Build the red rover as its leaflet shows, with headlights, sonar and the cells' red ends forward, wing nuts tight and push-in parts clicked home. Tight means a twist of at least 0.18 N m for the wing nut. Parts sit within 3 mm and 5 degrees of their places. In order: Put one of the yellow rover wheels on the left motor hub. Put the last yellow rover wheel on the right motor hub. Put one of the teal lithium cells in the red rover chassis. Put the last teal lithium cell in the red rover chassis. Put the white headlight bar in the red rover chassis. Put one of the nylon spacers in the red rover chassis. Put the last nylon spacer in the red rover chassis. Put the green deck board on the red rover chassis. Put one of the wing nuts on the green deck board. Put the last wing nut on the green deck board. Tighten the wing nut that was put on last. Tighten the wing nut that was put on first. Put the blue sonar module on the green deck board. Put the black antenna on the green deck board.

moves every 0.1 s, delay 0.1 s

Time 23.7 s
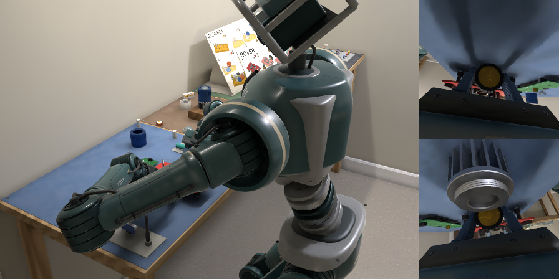C527 R482679537464571439586500450057e572648595 L466679510532576556414499551056e445622405

R498500496 L503501504
hold
hold
R498500498499501500500
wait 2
R499500499 L501501501
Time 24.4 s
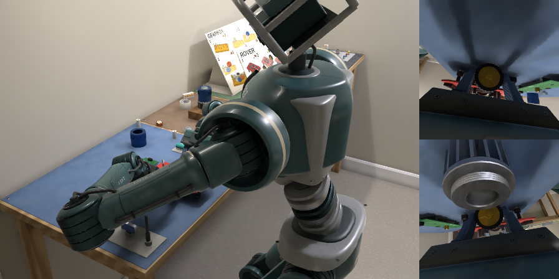C527 R481679536465571439587500450057e570648595 L467679511533576556414499551056e445622406

R500500500 L500501500
hold
hold
hold
R500500500499501500514 L500501500500499500514
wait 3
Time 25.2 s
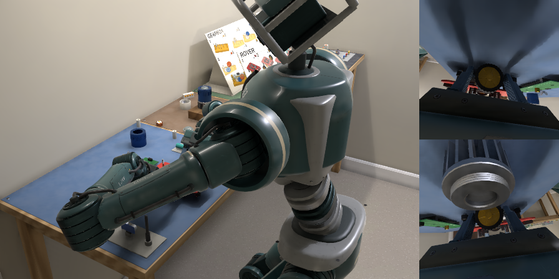C527 R481679536465571439587500450066e571648595 L467679511532576556414499551070e445622406

hold
hold
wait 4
R504486507 L496484494
R508472514502499501500 L491470487501502502500
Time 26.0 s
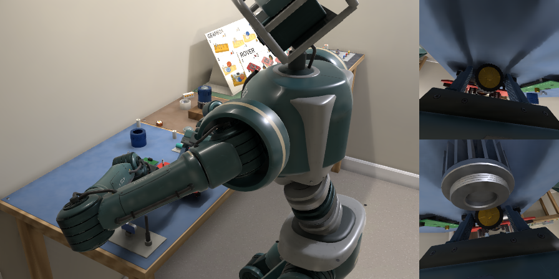C527 R481679536465571439586499450071e571648595 L467679511532576556414499551070e445622406

R509466520510495507500 L485466483505509512500
R508469523519489513500 L480471483509517523500
R505477526526484517500 L476478484510522531500
R503485527530481518500 L474484484509525535500
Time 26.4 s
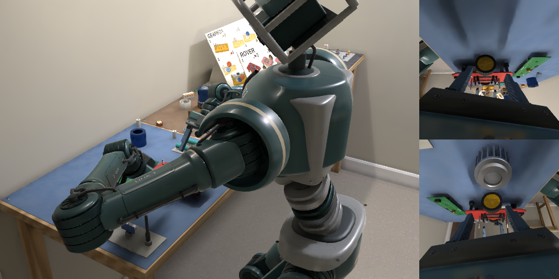C527 R485665545461576448590520460071e574641600 L460666504524578558426476563070e447616398

R502492526533479517500 L472488485507526536500
R501495527534478515500 L471489485506527537500
R501498528535478512500 L471489485503527537500
R501500528535478510500 L471489485501527537500
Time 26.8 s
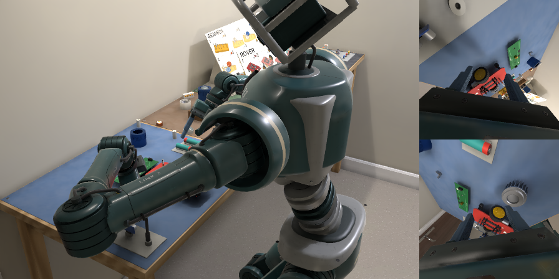C527 R485662557453583472586551505071e576633604 L448661497504580559476443578070e451611390

R500501527535477507500 L472490485499527536500
R500503528536477505500 L471491484497527537500
R499505528536477502500 L471491485495526537500
R499507528536477499500 L472491485493526537500
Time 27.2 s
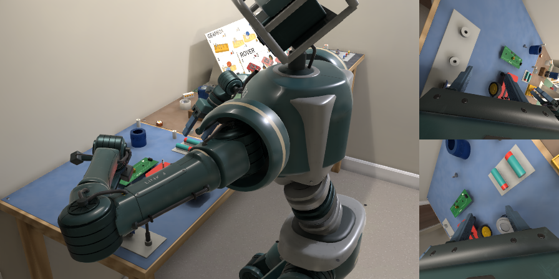C527 R484663568447585499569544557071e577629605 L437656490484579559537450578070e455607384

R498509526534479497500 L475493486491524534500
R497513523530482496500 L477494488490522531500
R495516518522487496500 L481495490491517525500
R494516513513493497500e495502500 L486496493493512518500
